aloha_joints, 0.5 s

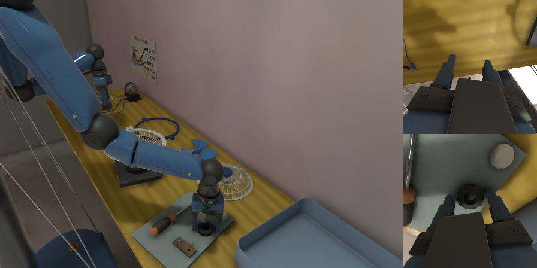R joints 39 19 58 0 -77 -90, 433 -501 33, 0 0 -100, 78 -62 0, 66. L joints 4 -8 124 0 -112 -26, 384 238 217, 8 0 -100, -37 -93 -3, 55. Torso joints 831. Base. Camera 43 -947 718, 53 68 -50, 80 -59 5
[0.076, -0.137, 2.172, 0.002, -1.957, -0.458, 0.59, 0.679, 0.331, 1.010, -0.001, -1.343, -1.577, 0.70, 0.831, 0.000, 0.000, 0.000]

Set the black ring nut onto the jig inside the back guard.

[0.076, -0.137, 2.171, 0.002, -1.957, -0.457, 0.59, 0.679, 0.332, 1.009, -0.002, -1.344, -1.577, 0.46, 0.831, 0.000, 0.000, 0.000]
